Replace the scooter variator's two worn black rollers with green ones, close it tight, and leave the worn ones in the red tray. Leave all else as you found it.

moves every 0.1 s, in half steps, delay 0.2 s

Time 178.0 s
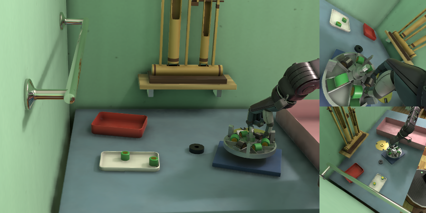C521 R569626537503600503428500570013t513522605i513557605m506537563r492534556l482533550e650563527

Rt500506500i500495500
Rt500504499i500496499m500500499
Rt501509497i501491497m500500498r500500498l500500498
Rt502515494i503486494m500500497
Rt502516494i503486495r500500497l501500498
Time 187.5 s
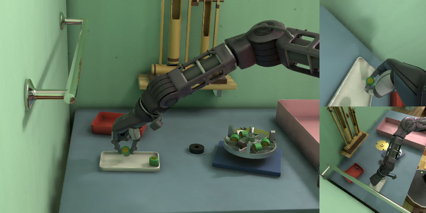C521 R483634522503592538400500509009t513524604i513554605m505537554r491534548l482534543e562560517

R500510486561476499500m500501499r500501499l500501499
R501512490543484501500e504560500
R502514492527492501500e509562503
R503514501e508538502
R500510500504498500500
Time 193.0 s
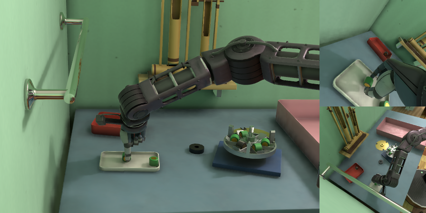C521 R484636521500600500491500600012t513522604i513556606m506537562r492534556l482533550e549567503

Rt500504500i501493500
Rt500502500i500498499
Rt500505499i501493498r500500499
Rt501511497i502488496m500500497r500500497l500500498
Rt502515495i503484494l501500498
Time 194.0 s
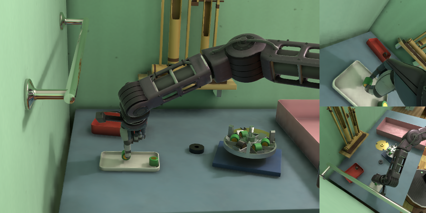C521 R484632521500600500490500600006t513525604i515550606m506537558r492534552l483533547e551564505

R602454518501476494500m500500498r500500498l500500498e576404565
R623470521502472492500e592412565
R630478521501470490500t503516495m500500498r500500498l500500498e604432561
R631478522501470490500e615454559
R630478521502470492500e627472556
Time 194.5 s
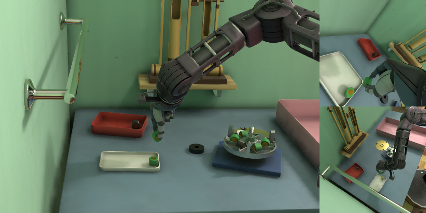C521 R509621526504600502470499595006t512525604i515550606m506537555r492534549l482533545e571543521

R630478521502470492500t503516495i500485494m500501499r500501499l500501499e636478548
R630478521503468491500e642482535
R627478520503468491500e656504528
R627480520505470492500e678538521
R625486520503470493500r499501499l500501500e689568504
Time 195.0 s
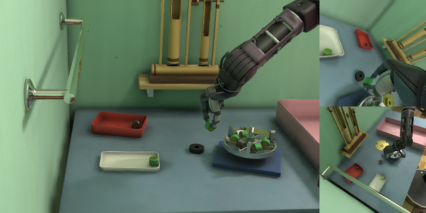C521 R543615532510599507445500583007t514525604i513550605m506538553r492534548l482534543e607538532

R622494519505470492500e689590483
R597514514504478495500e645586470
R558536508502488496500e580564477
R523546502501494497500
R503536501
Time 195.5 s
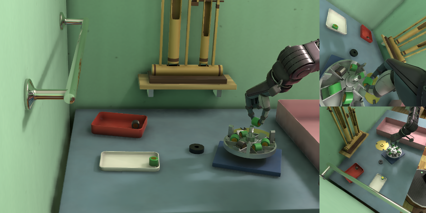C521 R569618536512599512428500570007t514525604i513550605m506538553r491535547l482535543e645557529

R500522500502500499500
hold
hold
hold
hold
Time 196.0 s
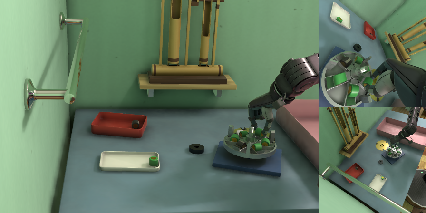C521 R570622537512598512428500569007t514525604i513550605m506538553r491535547l482535543e645559529

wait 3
R497500502500494500500
R496502505500490500500
R496506505500492500500
R498510501
R499510498
R498510497
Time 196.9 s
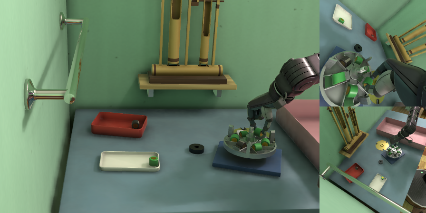C521 R569623538512598513425500566007t514525604i513550605m506538553r491535547l482535543e646559529

R498510497
R499508498
R499506498
R499502498
hold
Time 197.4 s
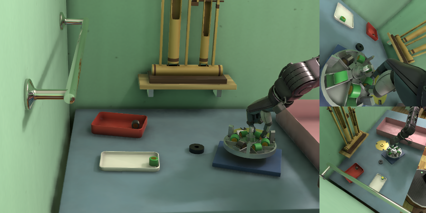C521 R569626538511599513425500566007t514525604i513550605m506538553r491535547l482535543e645560529

hold
Rt500508498i501492498
Rt499500500i500499500
Rt500498500i500502500
Rt501496500i500504500
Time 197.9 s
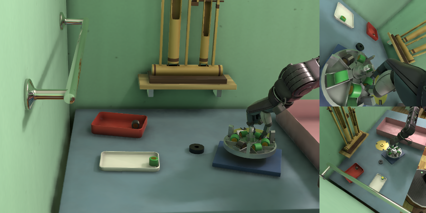C521 R569626538511598513425500566008t513524605i513551606m506538553r491535547l482535543e645560529

Rt501495500i500507500m500500502r500500501l500500501
Rt500496500m500501503r500498503l500499503
Rt499499500m500500504r500499505
Rt499501500m500500505l501498504
Rr500500502l500500503
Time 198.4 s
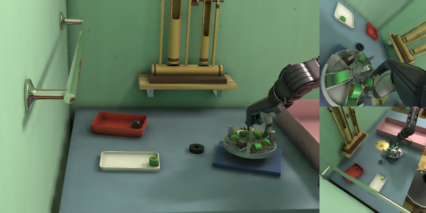C521 R569626538511598513425500566017t514519605i513558606m506538555r491534549l481534545e645560529

Rm500500502r500500502
R499492498m500500502l500500501
R499482498r500500502l501499502
R496462493
R489442486m500499501r500500502
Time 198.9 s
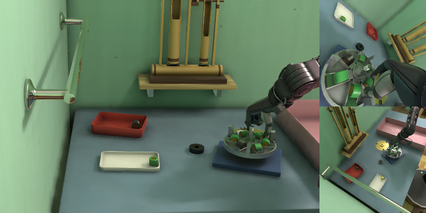C521 R569625538511598513425500566016t513520605i513559606m506538560r491534553l481533549e645560529

R468446466500504500500
R444470439498508501500
R437494431498508501500m500500501
R448500445498506501500
R470500469
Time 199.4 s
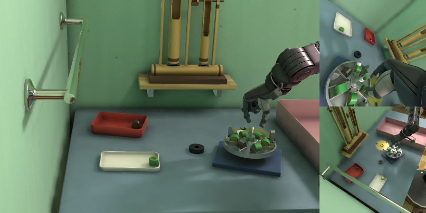C521 R561615529511599512427500568015t513520605i513559606m506537562r491534555l482533550e632554533

R490500485
hold
hold
hold
hold
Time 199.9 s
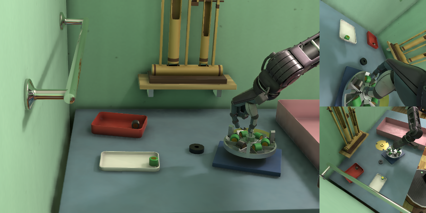C521 R556615523511599511428500570015t513520605i513559606m506537562r491534555l482533550e625553534

R499514498
R501530497501500502500
R501540497
R499540498
R499534498
R499526498e491508501
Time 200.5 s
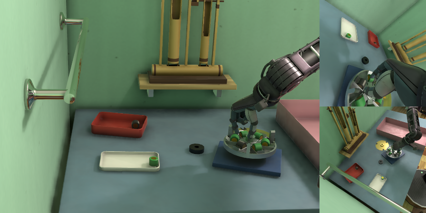C521 R556621523510599512428499570015t513520605i513559606m506537562r491534555l482533550e624556535

hold
R499504498
hold
hold
hold
R501498497t500506500i500493500
